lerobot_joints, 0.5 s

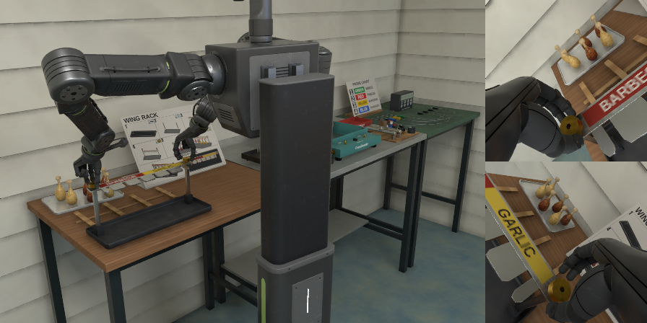R joints 99 2 -127 115 37 -58 110, 394 86 1040, 0 -1 -100, 87 49 0, 37, tips 13 14 104, 20 64 105, 5 64 105, -8 35 53, -18 33 48. L joints 46 105 -88 131 21 -35 81, 335 422 1039, -1 0 -100, -98 -20 1, 21, tips 13 -22 105, 20 -55 105, 5 -55 105, -8 -34 55, -18 -33 49. Torso joints 906. Base. Camera -999 740 1534, 80 -51 -32, -54 -84 -2
{"right_j1.pos": 99.1, "right_j2.pos": 1.7, "right_j3.pos": -127.4, "right_j4.pos": 115.0, "right_j5.pos": 37.0, "right_j6.pos": -57.6, "right_j7.pos": 110.1, "right_grip.pos": 46, "right_thumb_x.pos": 12.7, "right_thumb_y.pos": 14.3, "right_thumb_z.pos": 104.2, "right_index_x.pos": 20.2, "right_index_y.pos": 64.2, "right_index_z.pos": 105.2, "right_middle_x.pos": 5.0, "right_middle_y.pos": 63.9, "right_middle_z.pos": 105.0, "right_ring_x.pos": -8.4, "right_ring_y.pos": 34.7, "right_ring_z.pos": 52.8, "right_little_x.pos": -18.2, "right_little_y.pos": 32.8, "right_little_z.pos": 48.2, "left_j1.pos": 46.0, "left_j2.pos": 105.0, "left_j3.pos": -88.0, "left_j4.pos": 131.0, "left_j5.pos": 20.8, "left_j6.pos": -34.8, "left_j7.pos": 80.7, "left_grip.pos": 26, "left_thumb_x.pos": 13.0, "left_thumb_y.pos": -21.6, "left_thumb_z.pos": 104.7, "left_index_x.pos": 19.8, "left_index_y.pos": -54.5, "left_index_z.pos": 105.3, "left_middle_x.pos": 5.0, "left_middle_y.pos": -55.4, "left_middle_z.pos": 105.3, "left_ring_x.pos": -8.0, "left_ring_y.pos": -34.0, "left_ring_z.pos": 54.5, "left_little_x.pos": -17.9, "left_little_y.pos": -32.9, "left_little_z.pos": 49.1, "t1.pos": 906.1, "forward.pos": 0.0, "left.pos": 0.0, "turn_left.pos": 0.0}

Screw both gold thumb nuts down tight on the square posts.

{"right_j1.pos": 105.8, "right_j2.pos": 4.3, "right_j3.pos": -136.2, "right_j4.pos": 111.0, "right_j5.pos": 28.3, "right_j6.pos": -20.5, "right_j7.pos": 86.4, "right_grip.pos": 45, "right_thumb_x.pos": 12.9, "right_thumb_y.pos": 14.2, "right_thumb_z.pos": 104.6, "right_index_x.pos": 19.4, "right_index_y.pos": 63.9, "right_index_z.pos": 105.2, "right_middle_x.pos": 5.0, "right_middle_y.pos": 64.2, "right_middle_z.pos": 104.9, "right_ring_x.pos": -8.2, "right_ring_y.pos": 33.4, "right_ring_z.pos": 55.3, "right_little_x.pos": -18.2, "right_little_y.pos": 32.8, "right_little_z.pos": 50.0, "left_j1.pos": -1.3, "left_j2.pos": 112.2, "left_j3.pos": -51.5, "left_j4.pos": 119.5, "left_j5.pos": 47.2, "left_j6.pos": 3.4, "left_j7.pos": 35.6, "left_grip.pos": 6, "left_thumb_x.pos": 14.2, "left_thumb_y.pos": -41.4, "left_thumb_z.pos": 98.5, "left_index_x.pos": 18.7, "left_index_y.pos": -44.4, "left_index_z.pos": 102.0, "left_middle_x.pos": 4.7, "left_middle_y.pos": -44.3, "left_middle_z.pos": 101.1, "left_ring_x.pos": -8.0, "left_ring_y.pos": -33.9, "left_ring_z.pos": 50.1, "left_little_x.pos": -17.2, "left_little_y.pos": -32.8, "left_little_z.pos": 45.2, "t1.pos": 907.3, "forward.pos": 0.2, "left.pos": 0.0, "turn_left.pos": 0.0}
